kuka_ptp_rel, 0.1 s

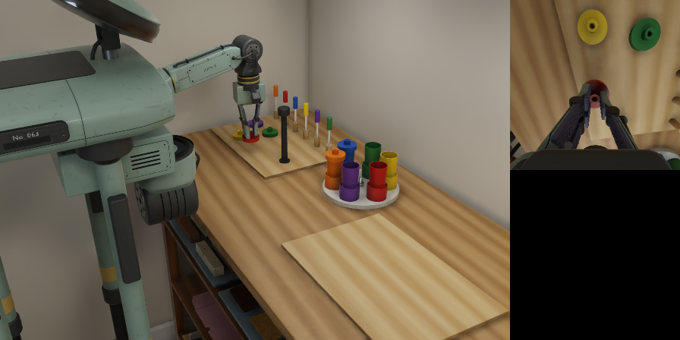R joints -90 102 80 84 -101 -101 -76, 609 411 78, 0 0 -100, 99 -17 0, 14. Torso joints 611. Base. Camera -38 -1025 747, 37 81 -45, 90 -43 -3

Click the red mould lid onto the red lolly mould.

PTP_REL {A1 -0.44, A2 1.48, A3 -1.12, A4 2.54, A5 -2.11, A6 -0.46, A7 -2.72}
GRIP(6.8)
SET_torso({t1 -1.0})
